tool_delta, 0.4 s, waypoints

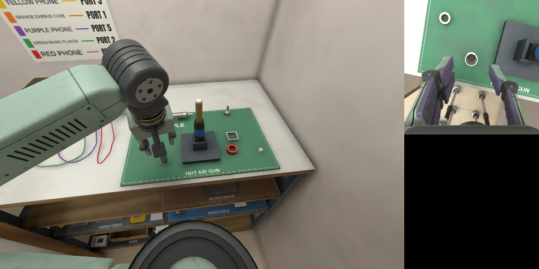R -116 353 291, -10 96 28, 94 0 34, 53. Camera 1300, 0 74 67, 100 0 0

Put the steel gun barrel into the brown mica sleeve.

R500500506500500500500
